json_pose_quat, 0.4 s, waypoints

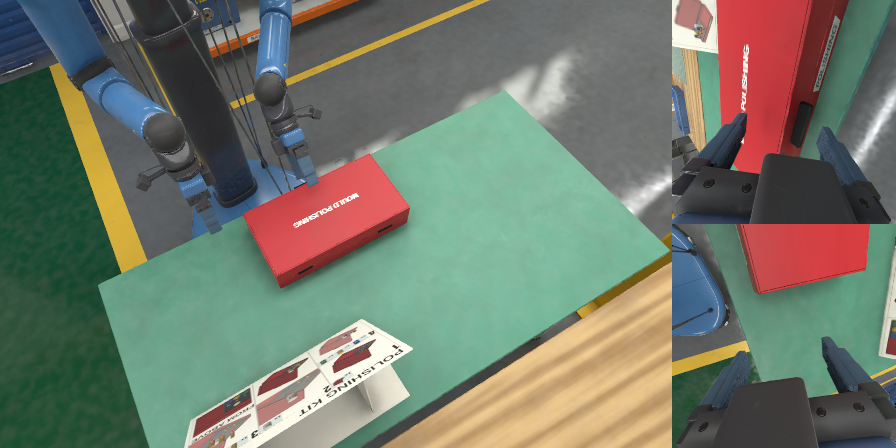R 383 -189 962, 29 -4 -96, 95 -13 29, 94. L 403 61 908, 65 -9 -75, -74 10 -66, 92. Base. Camera 988 -243 1843, -40 26 -88, 60 80 -4
{"right": {"position": [0.383, -0.189, 0.962], "rotation": [0.113, 0.745, 0.650, 0.097], "gripper": 0.094}, "left": {"position": [0.403, 0.061, 0.908], "rotation": [0.231, -0.614, 0.706, -0.266], "gripper": 0.092}, "base": [0.000, 0.000, 0.000]}

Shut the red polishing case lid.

{"left": {"position": [0.390, 0.062, 0.981], "rotation": [0.167, -0.635, 0.730, -0.190], "gripper": 0.094}}
